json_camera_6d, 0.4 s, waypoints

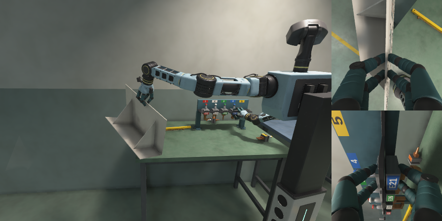R 638 13 1632, -40 -28 87, -1 95 31, 35, tips 18 -23 130, 19 27 131, -19 27 131, -19 -24 130. L -131 -49 1066, -22 78 59, 73 -27 63, 0, tips 19 8 129, 19 -5 130, -19 -6 130, -19 7 130. Base. Camera 697, 3 -95 -31
{"right": {"position": [0.638, 0.013, 1.632], "rotation": [0.917, -0.117, 0.381, -0.006, 0.952, 0.307], "gripper": 0.035, "thumb": [0.018, -0.023, 0.130], "index": [0.019, 0.027, 0.131], "middle": [-0.019, 0.027, 0.131], "ring": [-0.019, -0.024, 0.130]}, "left": {"position": [-0.131, -0.049, 1.066], "rotation": [-0.648, -0.569, 0.506, 0.729, -0.274, 0.627], "gripper": 0.000, "thumb": [0.019, 0.008, 0.129], "index": [0.019, -0.005, 0.130], "middle": [-0.019, -0.006, 0.130], "ring": [-0.019, 0.007, 0.130]}, "base": [0.000, 0.000, 0.000]}

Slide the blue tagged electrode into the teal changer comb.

{"right": {"position": [0.637, 0.010, 1.641], "rotation": [0.918, -0.117, 0.379, -0.008, 0.950, 0.311], "gripper": 0.020, "thumb": [0.019, 0.007, 0.116], "index": [0.019, -0.020, 0.102], "middle": [-0.019, -0.021, 0.102], "ring": [-0.019, 0.020, 0.103]}, "left": {"position": [-0.130, -0.050, 1.064], "rotation": [-0.647, -0.574, 0.502, 0.730, -0.274, 0.626], "gripper": 0.000, "thumb": [0.019, -0.006, 0.122], "index": [0.018, 0.023, 0.110], "middle": [-0.020, 0.020, 0.114], "ring": [-0.020, -0.023, 0.110]}, "base": [0.000, 0.000, 0.000]}
